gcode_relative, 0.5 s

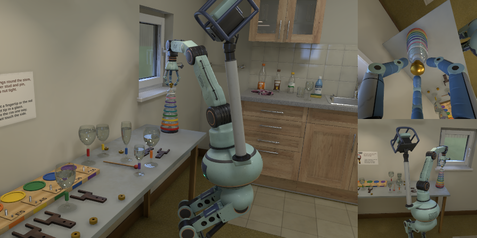R 230 -486 340, 0 2 -100, -13 99 1, 42, tips 0 -29 147, 25 15 147, -25 14 147. Base. Camera 243 1582 611, -4 -97 -24, -100 3 4

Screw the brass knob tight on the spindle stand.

G91 G1 X0.0 Y0.0 Z0.0 A-0.1 B0.1 C-1.0 S23.1
M100 (thumb) 0.0 11.9 0.0
M100 (index) -10.1 -6.0 0.1
M100 (middle) 11.1 -6.1 0.1
